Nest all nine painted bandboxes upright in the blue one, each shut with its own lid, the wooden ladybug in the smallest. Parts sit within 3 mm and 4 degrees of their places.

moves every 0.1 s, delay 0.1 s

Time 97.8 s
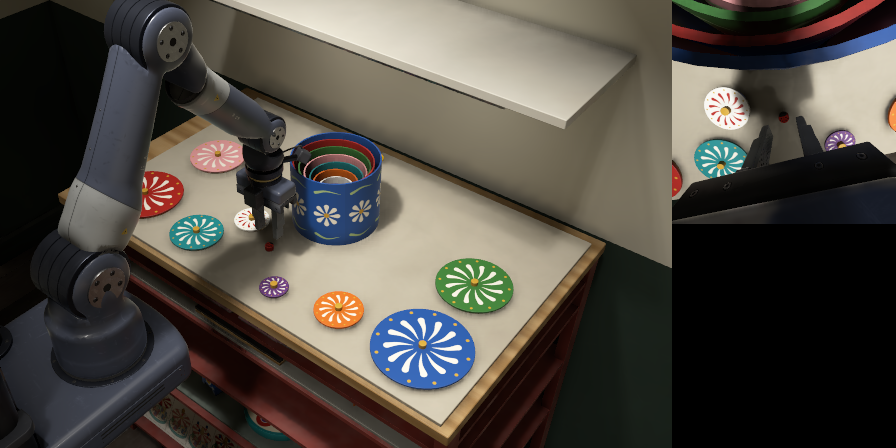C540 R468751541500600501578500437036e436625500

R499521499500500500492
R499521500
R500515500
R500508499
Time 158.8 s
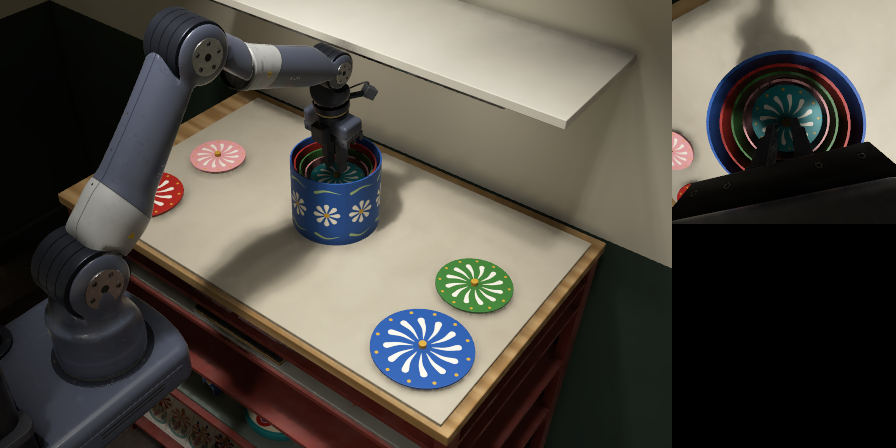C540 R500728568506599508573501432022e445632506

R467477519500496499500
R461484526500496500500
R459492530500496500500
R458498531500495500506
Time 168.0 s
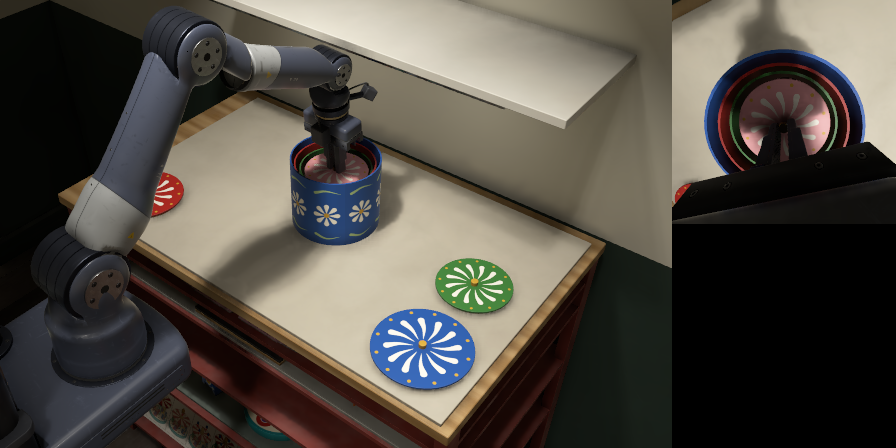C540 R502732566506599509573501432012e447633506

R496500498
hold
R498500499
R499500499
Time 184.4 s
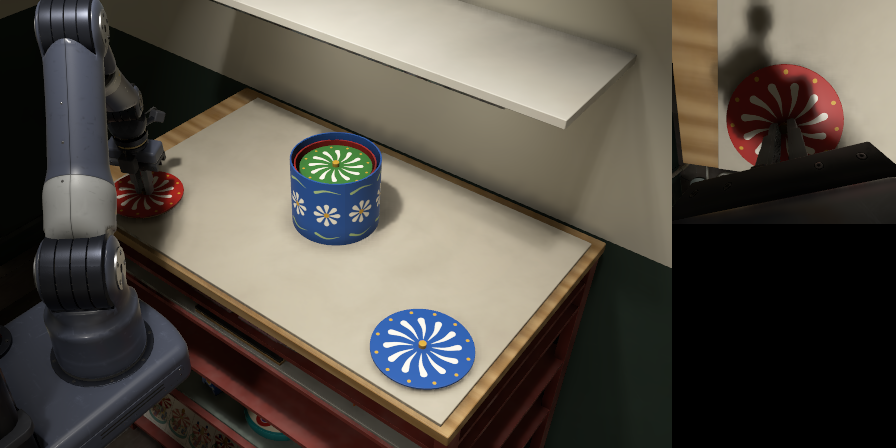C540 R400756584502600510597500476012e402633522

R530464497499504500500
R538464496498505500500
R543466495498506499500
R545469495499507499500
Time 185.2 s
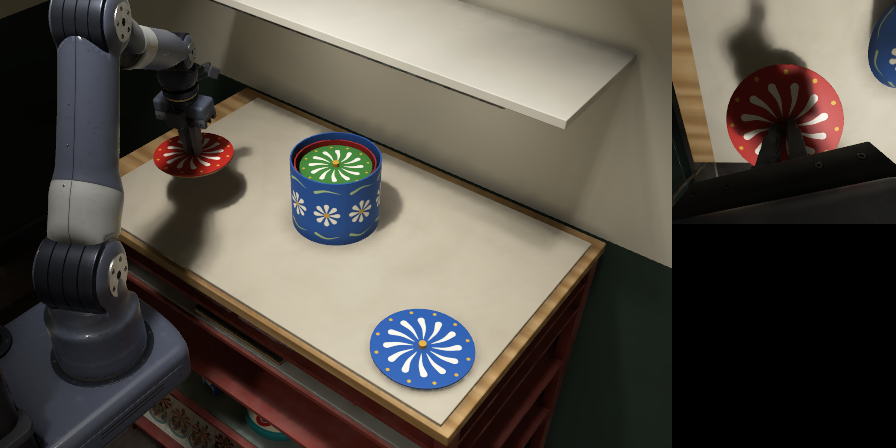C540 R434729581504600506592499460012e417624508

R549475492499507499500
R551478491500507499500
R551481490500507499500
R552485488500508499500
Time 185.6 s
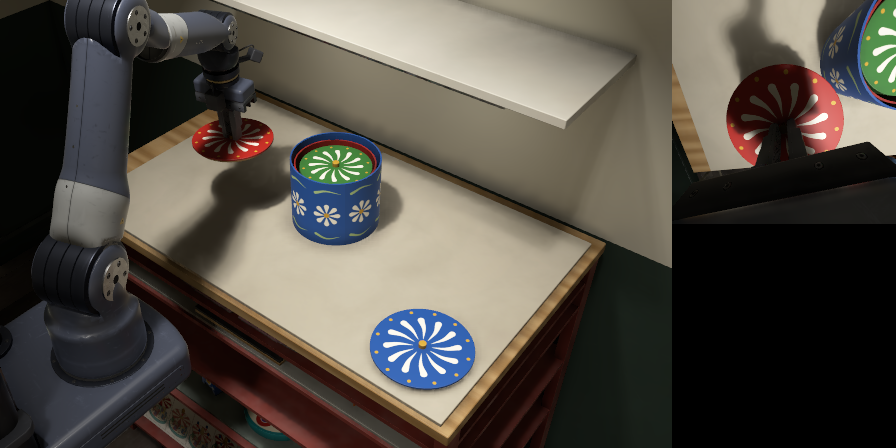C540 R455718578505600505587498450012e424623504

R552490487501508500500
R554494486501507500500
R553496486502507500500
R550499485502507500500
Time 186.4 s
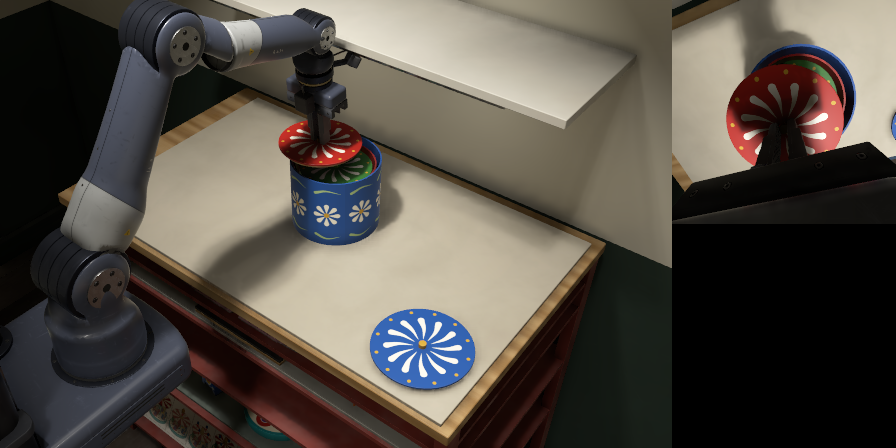C540 R497717568505600507575500434012e442629504

R510512496
R503508498
R501504499
hold
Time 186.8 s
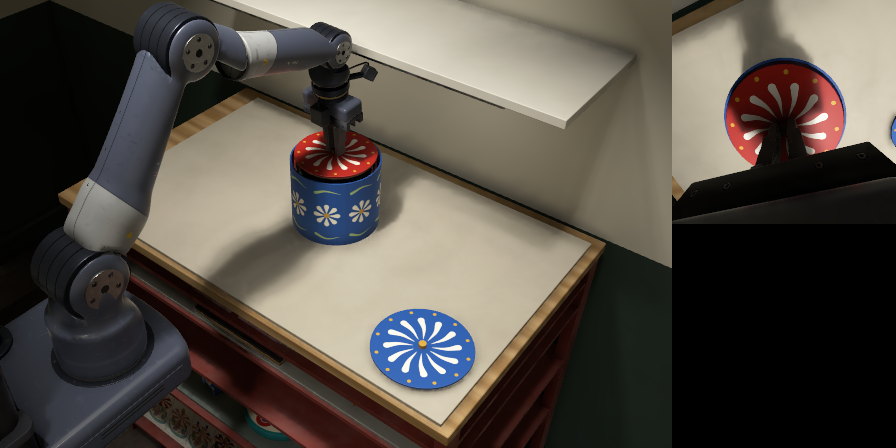C540 R502721566506600507573500432012e444631504

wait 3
R499499499
R498499499
hold
hold
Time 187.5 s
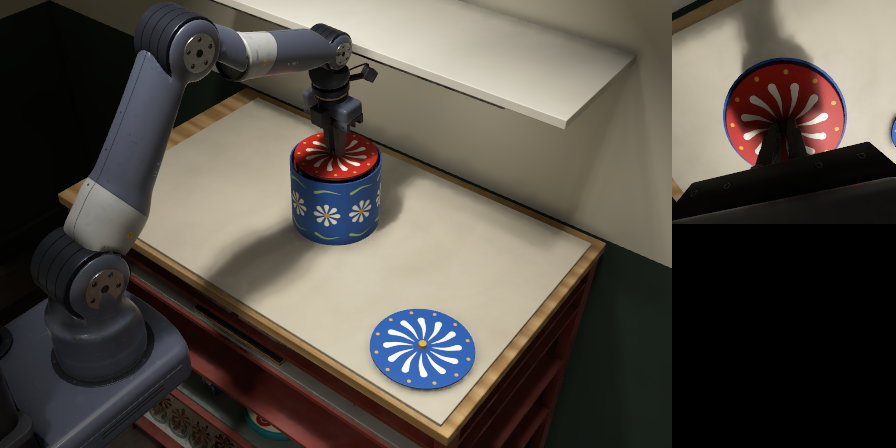C540 R501721566506600507573500432012e444631504

hold
R500500499
R499503499
R499505499
R500505499
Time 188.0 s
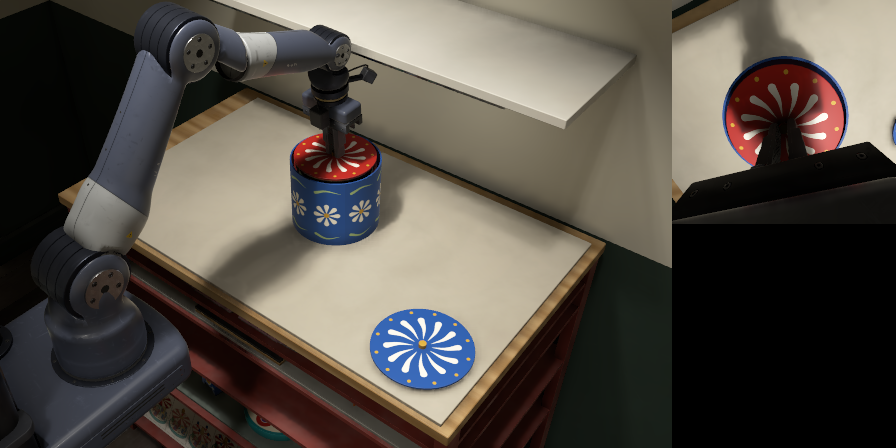C540 R501722566506600507573500432012e444631504

R500505499
R500505499
R499504499
R499503499
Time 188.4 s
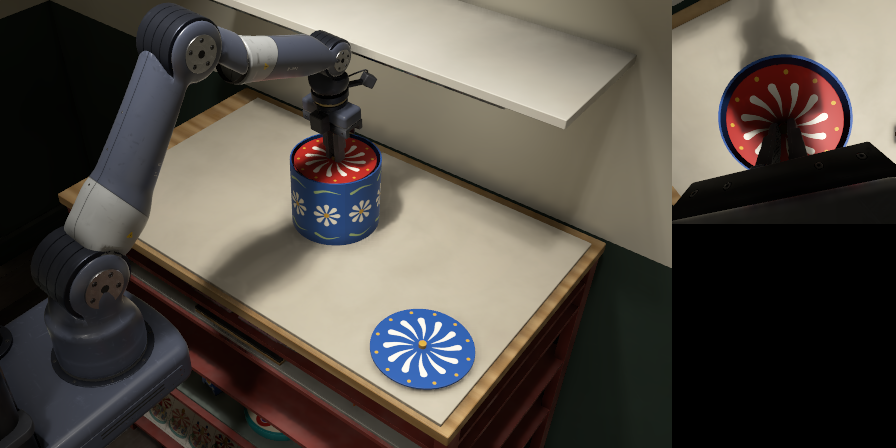C540 R501725566506600507573500432012e445632505

R500502499
R500502499
R500501499500500500510
R499500499500500500509
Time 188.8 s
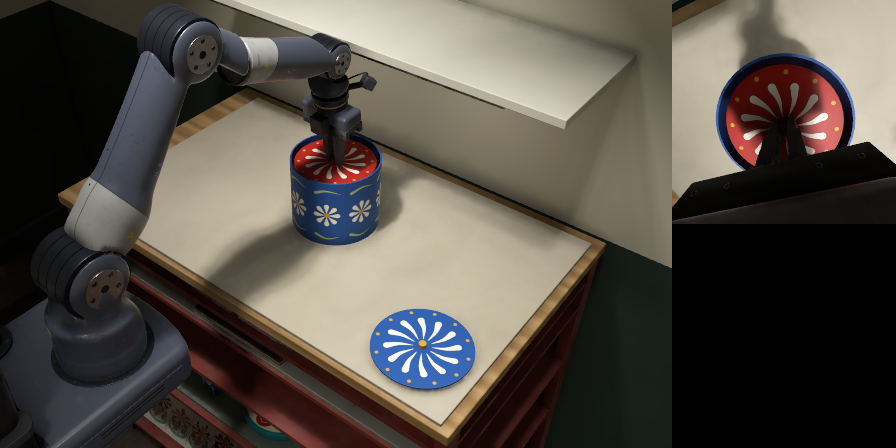C540 R501726566506600507573500432012e445632505

hold
R500499499
hold
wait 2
R500488498
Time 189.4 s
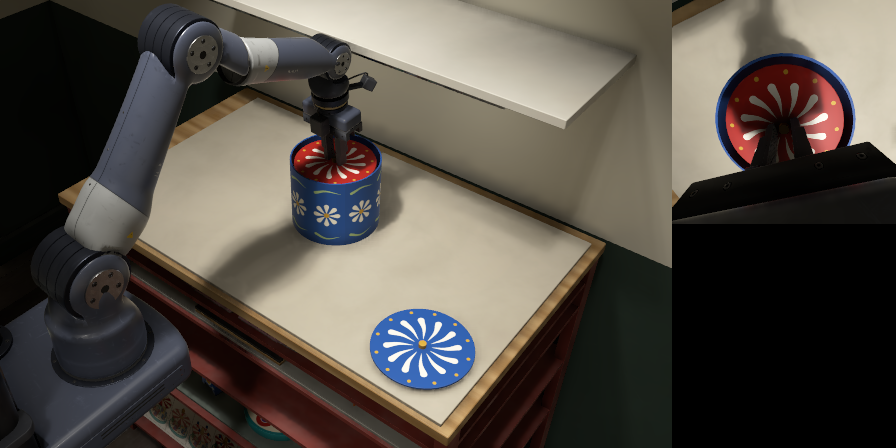C540 R501726566506600507573500432021e445632505

R501477495
R504474487500502500500
R508479477500504500500
R513489465500505500500
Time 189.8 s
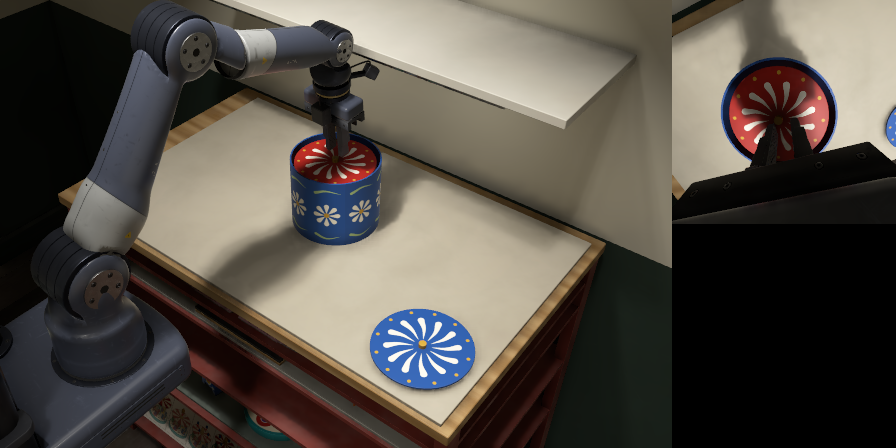C540 R503717561507600507571500430021e443628501

R517498456500506500500
R519506452500506500500
R519509450500506500505
R519511450500507500500
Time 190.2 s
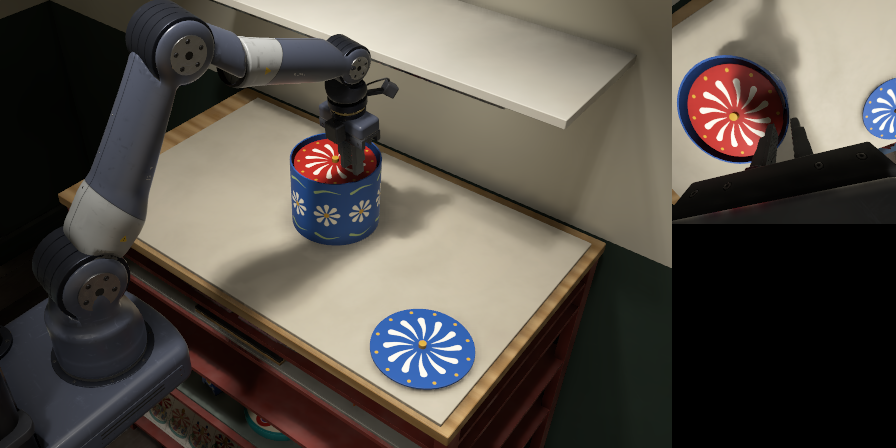C540 R511719542507600507565501424023e445625491

R519513450500507500508
R519514452500506500500
R520513452500506500500
R519514452499507500500
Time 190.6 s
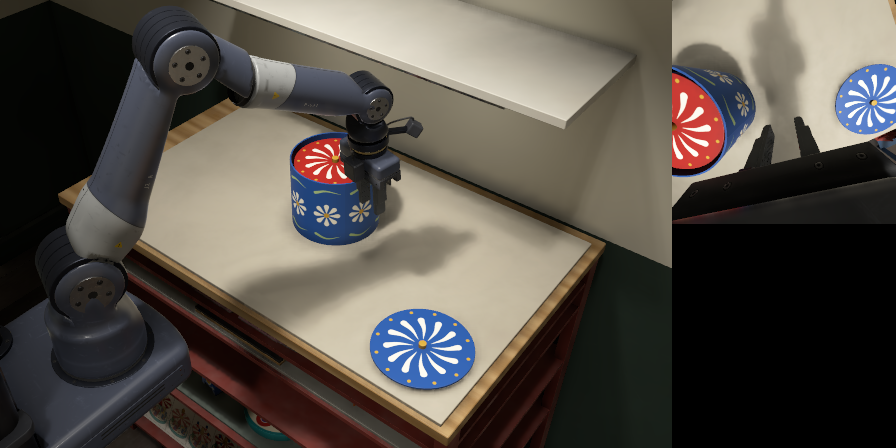C540 R518724523507599507558501419031e447624486

R519515452499507500500
R518516452500507499500
R518516452500507499500
R519516453500506500500
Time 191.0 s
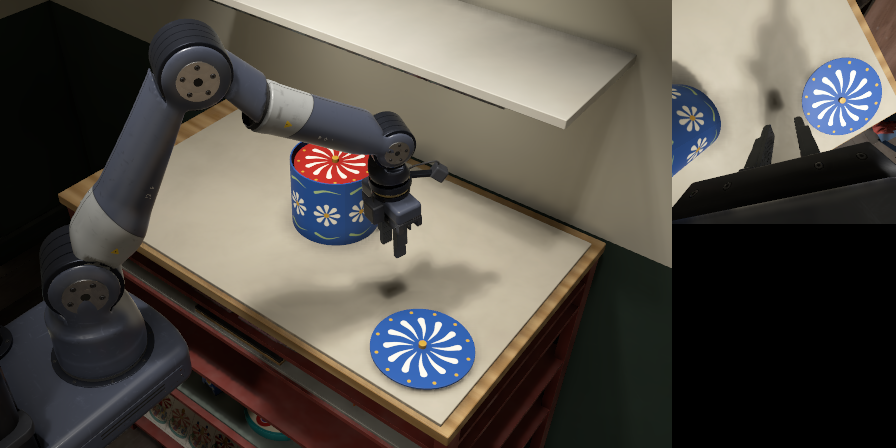C540 R528731499509599506548501412031e454626477

R519518454500506500500
R517521457500506499500
R514522462499505500500
R512523470499504500500
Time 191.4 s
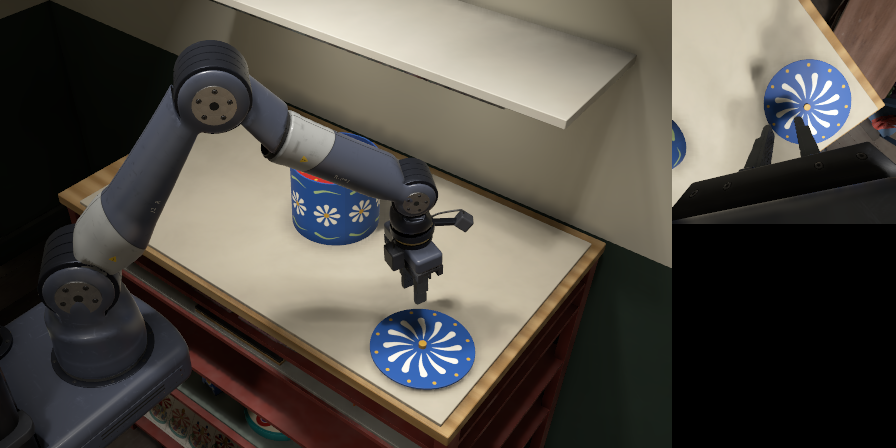C540 R535740481509599505541501409031e463631470

R509523478500503500500
R505519486500502499500
R502514492
R500508497
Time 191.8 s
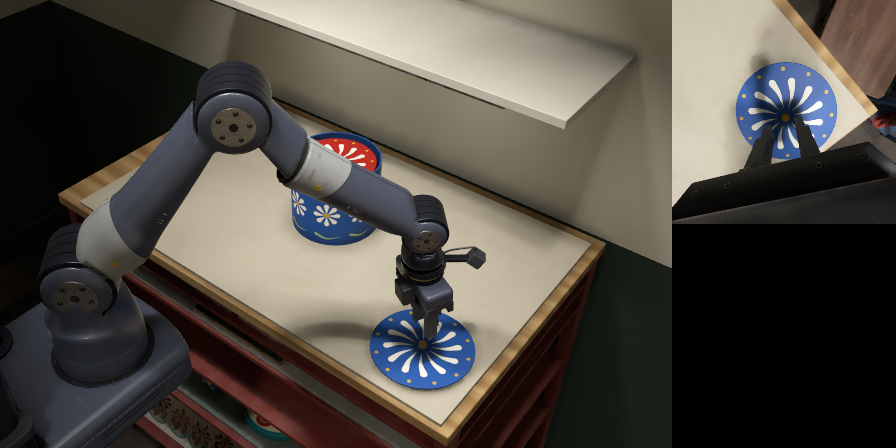C540 R538749474509599505538501407031e468636467

R499504500
hold
hold
hold
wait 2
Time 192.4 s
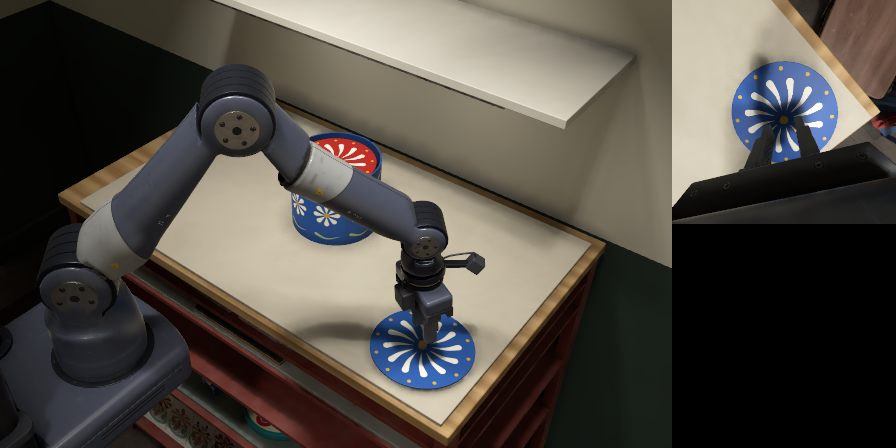C540 R538750474509599505538501407031e468636467

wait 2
R500507501
R499515501
R499517501
R499515500500500500493
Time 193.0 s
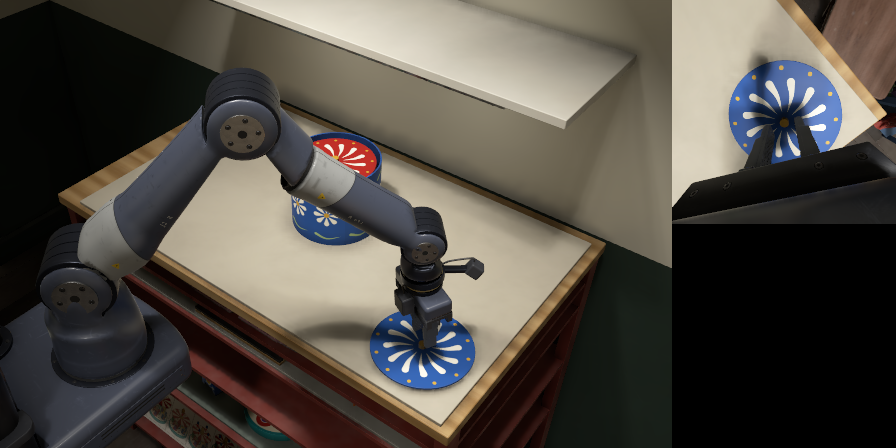C540 R538755474509599505538501407031e471638467

R499512500
R499509500
hold
hold
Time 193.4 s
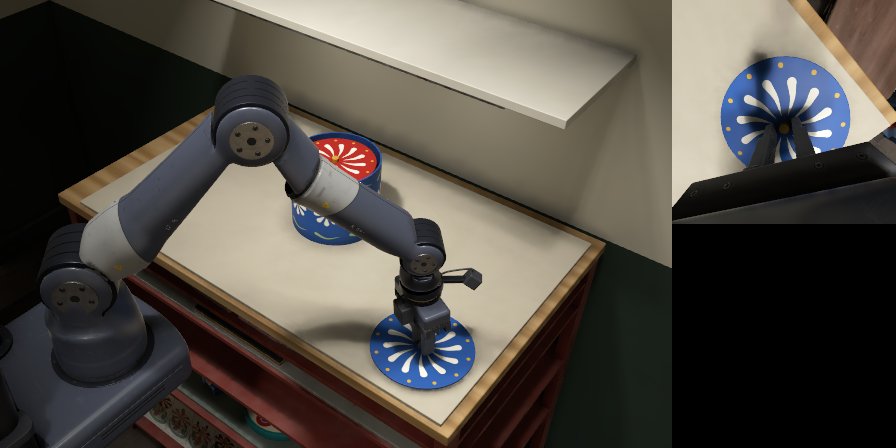C540 R538759475509599505538501407024e473641468

R499499500500500500482
hold
hold
hold
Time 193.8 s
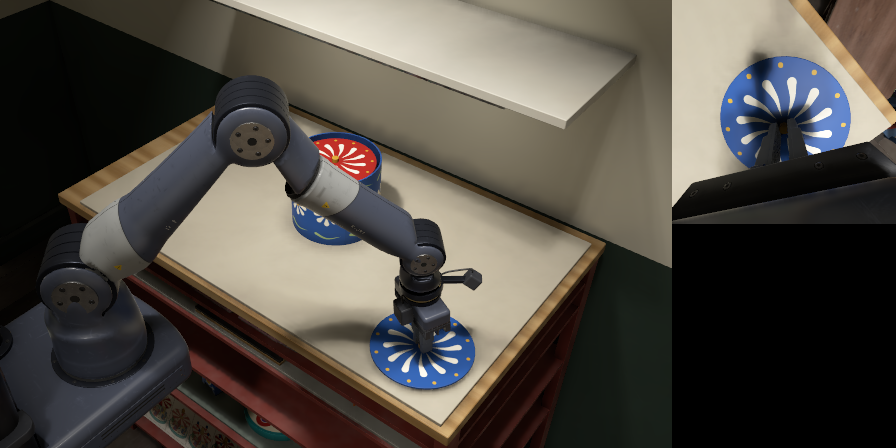C540 R538759475509599505538501407013e473641468

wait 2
R498489503
R497477507500499500500
R493467515501497500500
R489463523501496500500
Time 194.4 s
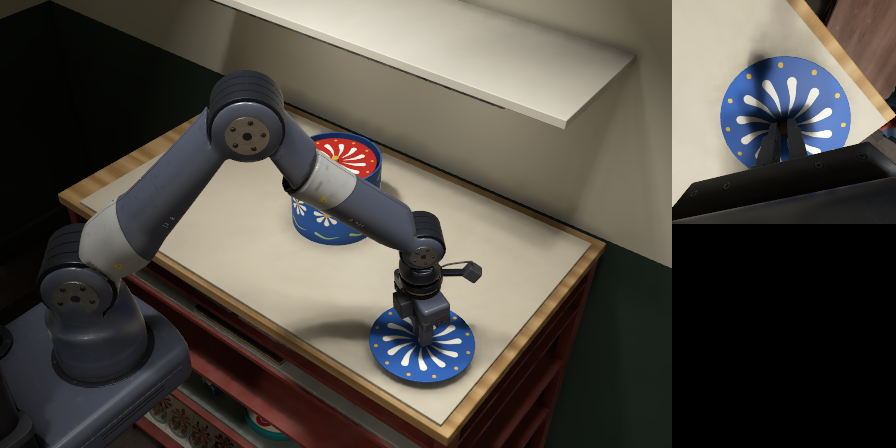C540 R537755476509599505538501408012e470638468

R486463531501495500500
R485464536501494500500
R483466539501494500500
R482468541501494500500
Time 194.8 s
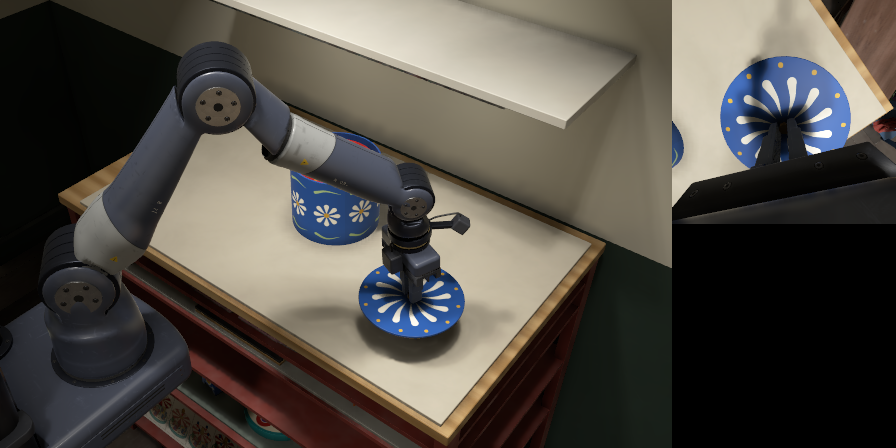C540 R531737491509599507546502411012e457628474

R482471541501493500500
R482472542501493500500
R482473542501494500500
R482475544501494500500
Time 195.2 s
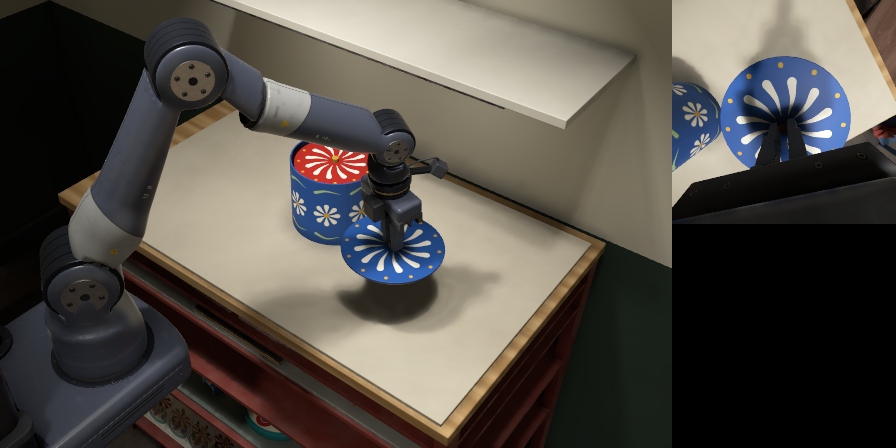C540 R524725509508599509555503416012e449624479

R482479545501494500500
R481482546500494500500
R481484547500494500500
R481487548500494500500
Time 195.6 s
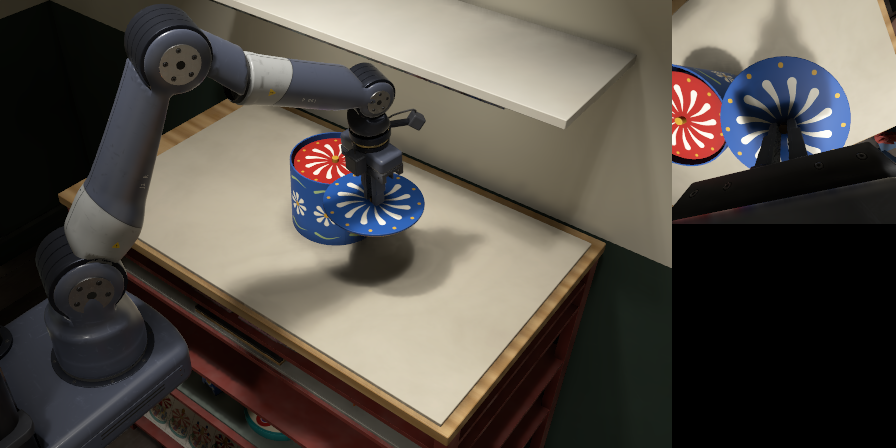C540 R516716529508599509562503421012e444623486

R480490548500494500500
R480492548499494500500
R481496547499495500500
R483500544500495500500
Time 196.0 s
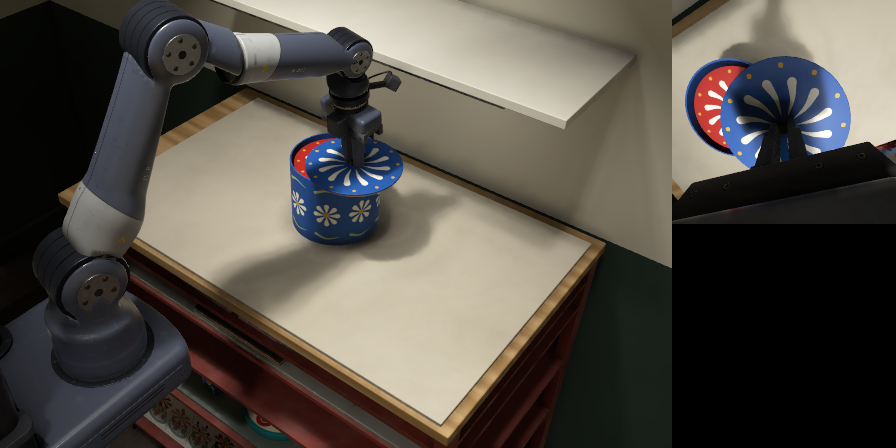C540 R509712547507599509568502427012e443624492

R485505536500496500500
R489509527500497500500
R493512517500498500500
R496512509
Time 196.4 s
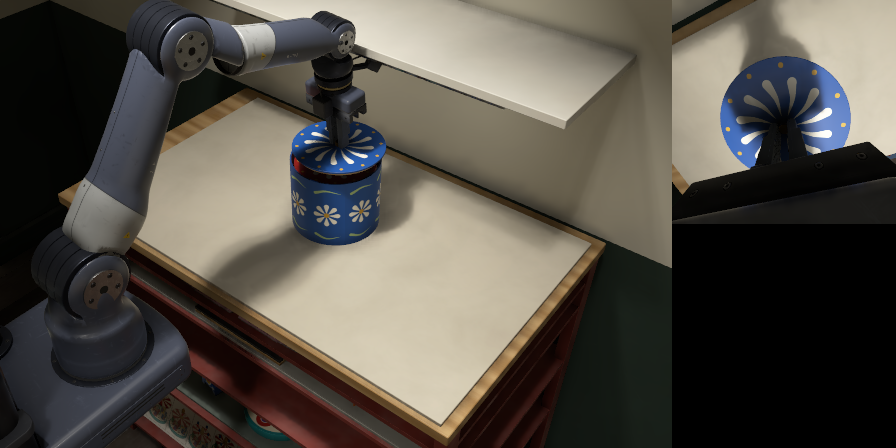C540 R503714564507599508572501431012e443628501

R498507503
R499503500500499500500
hold
hold
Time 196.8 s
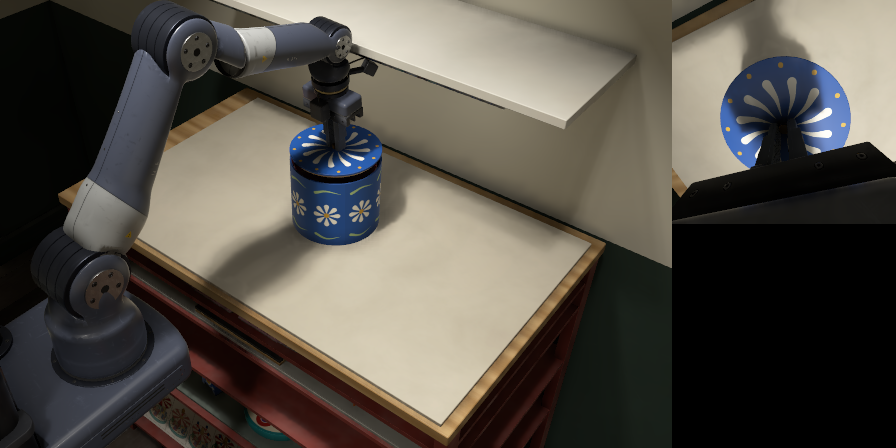C540 R502718567506599508573501432012e444630504

R500499499
hold
hold
hold
R500499498
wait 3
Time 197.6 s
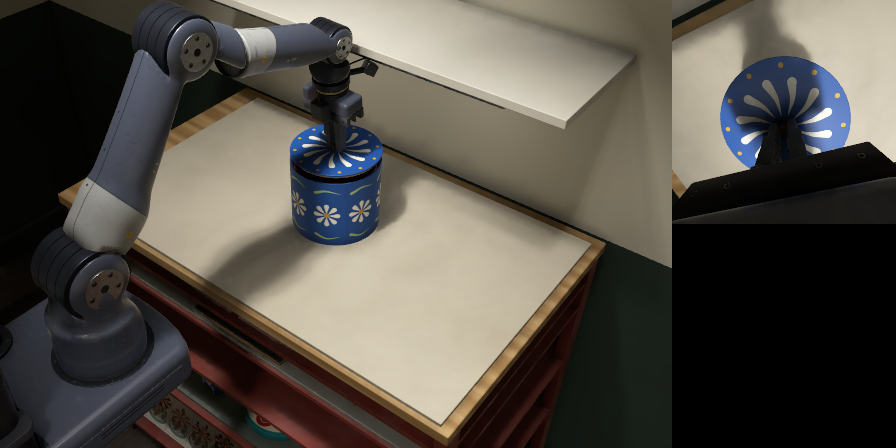C540 R502718566506599508573501432012e444630503

R499501499
R499503498
R499504498
R499505499
R499505499
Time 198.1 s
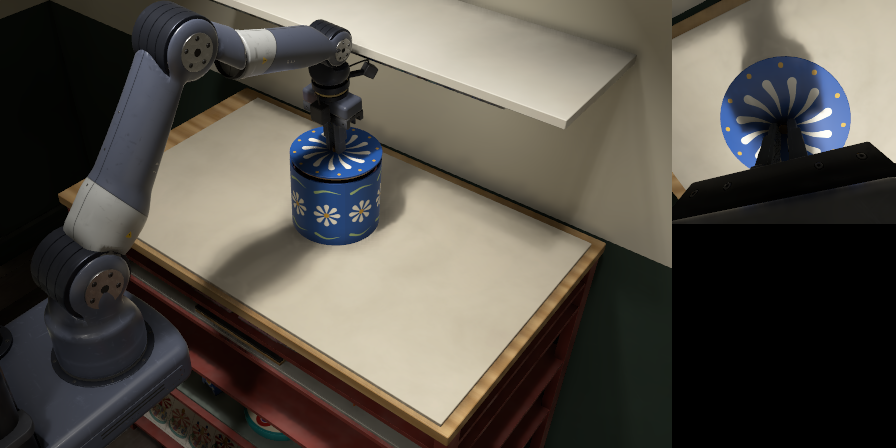C540 R502720566507599508573501432012e444630504

R499505499
R500504499
R500503499
R500502499
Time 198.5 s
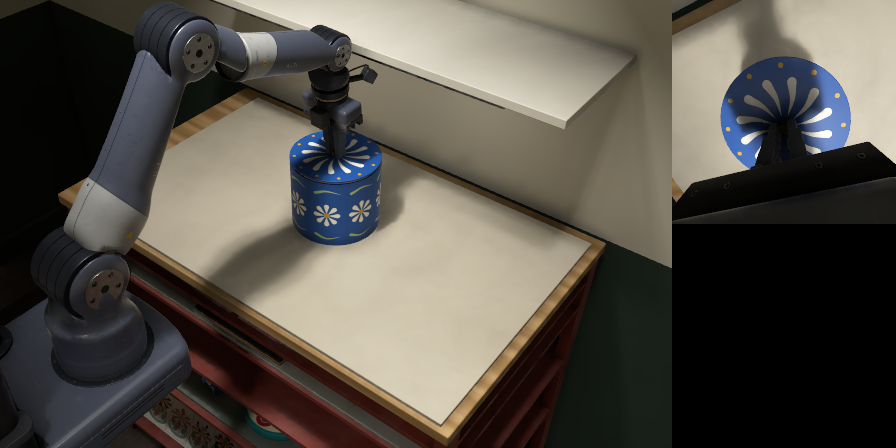C540 R501722566506599508573501432013e444631504

R500502499500500500510
R500502498500500500509
hold
R499499499
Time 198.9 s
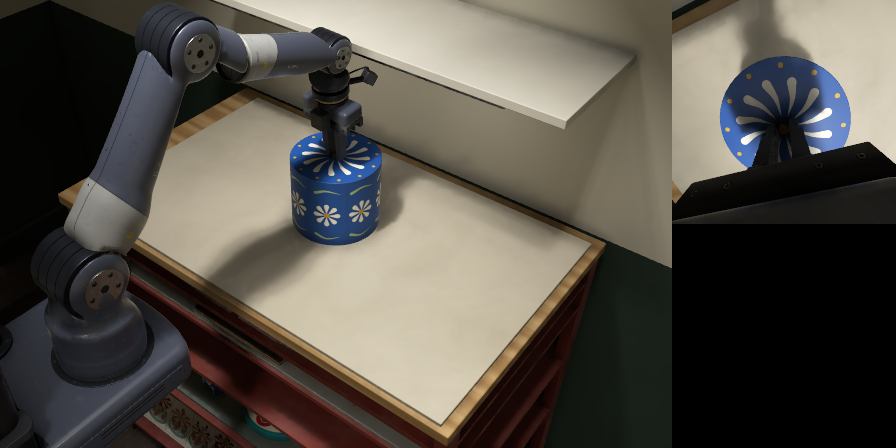C540 R502723566507599508573501432022e444631504

hold
hold
R500498499500500500518
R499489498
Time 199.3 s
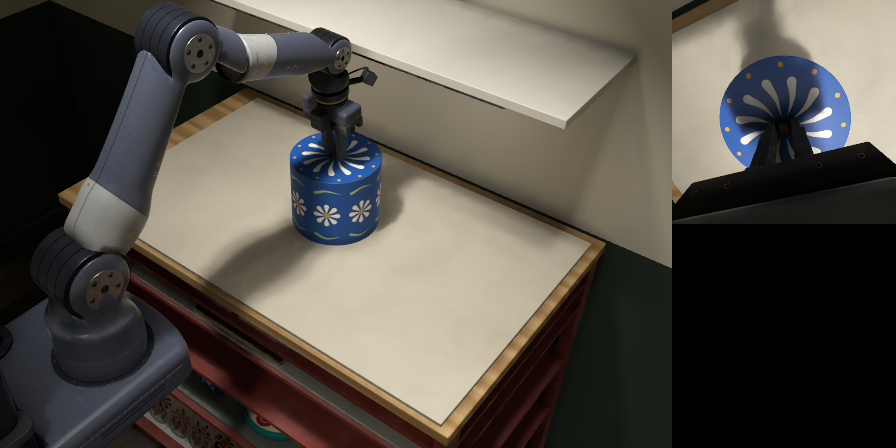C540 R501723566507599508573501432022e444631504

R497479496500500500530
R491472488
R484472480500500500530
R478475472
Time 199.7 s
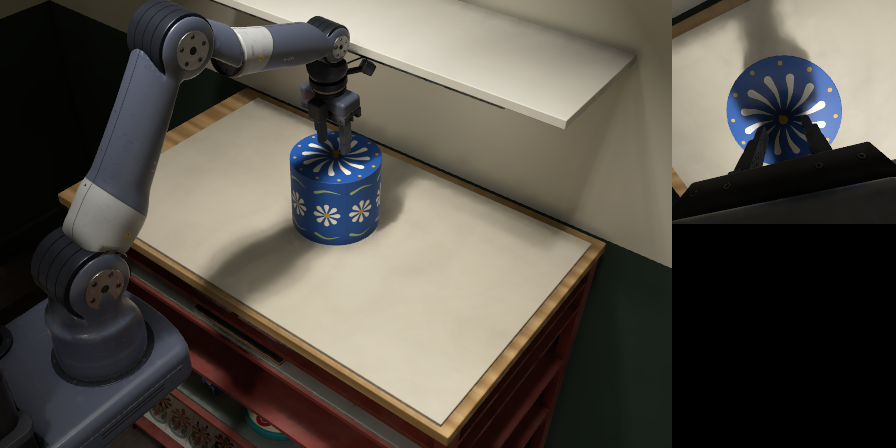C540 R499714563507599508573501432058e439625499

R474482466500500500530
R474487467
R477491472500500501529
R483494479
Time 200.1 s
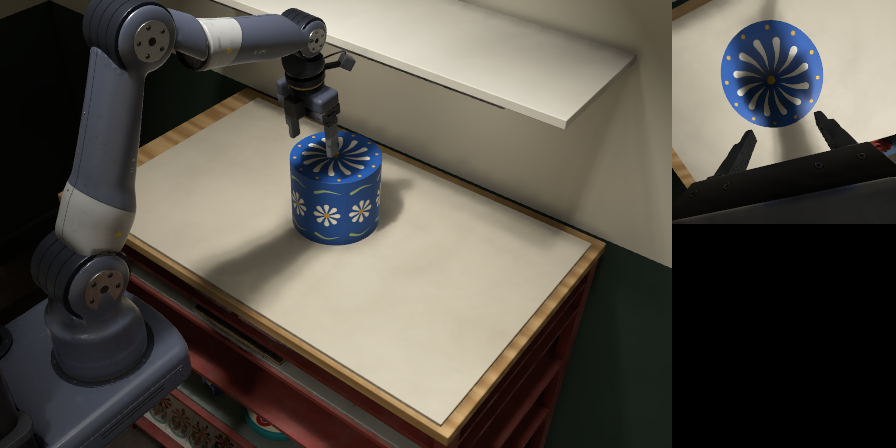C540 R488707550507599509573501432094e429617487

R489496484
R494498491
hold
hold
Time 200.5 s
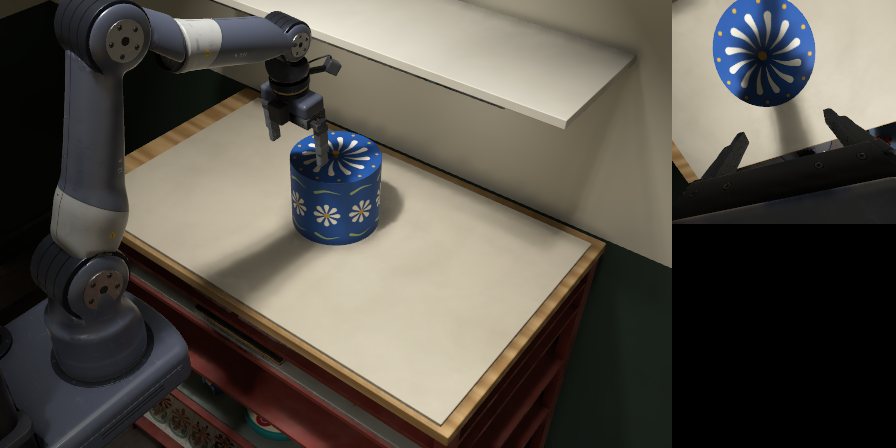C540 R484706545506599508573501432110e426616483

hold
hold
hold
hold
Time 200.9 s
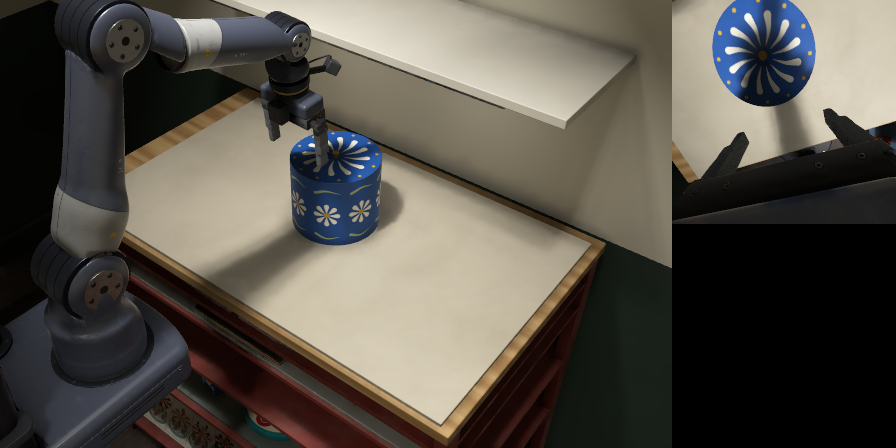C540 R484706545506599508573501432110e426616483

hold
hold
hold
hold
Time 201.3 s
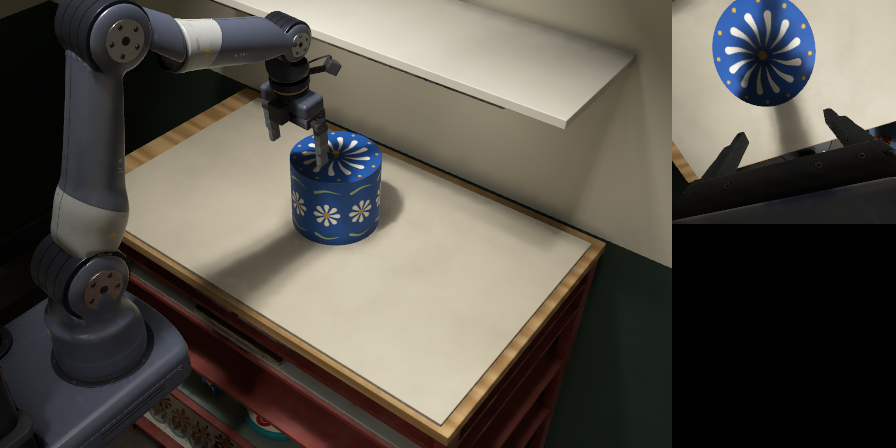C540 R484706545506599508573501432110e426616483

hold
hold
hold
hold
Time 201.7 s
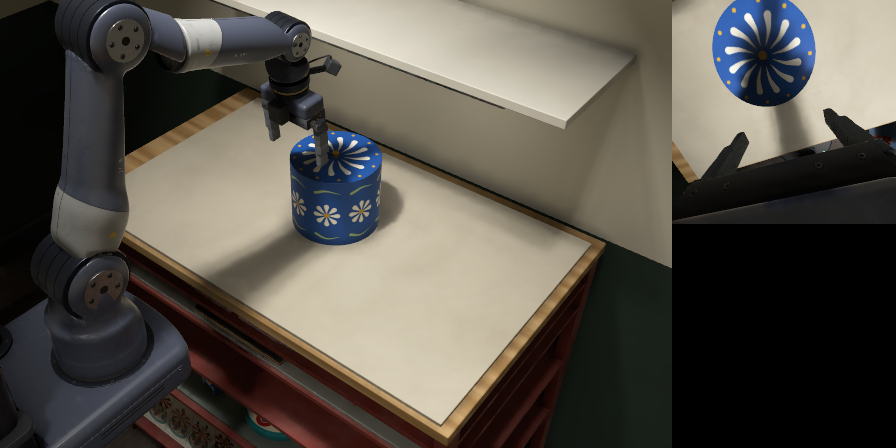C540 R484706545506599508573501432110e426616483

done
